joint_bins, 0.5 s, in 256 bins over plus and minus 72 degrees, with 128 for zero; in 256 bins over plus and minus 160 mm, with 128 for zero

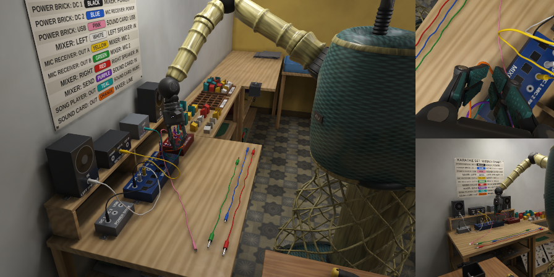R joints 126 36 28 109 -38 -41 121, 679 -189 157, -12 36 -93, 99 -6 -15, 27. Torso joints 667. Base. Camera 737 912 762, -14 -87 -46, -99 15 2

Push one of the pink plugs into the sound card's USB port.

132 131 128 125 131 120 124 66 128 128 128 128
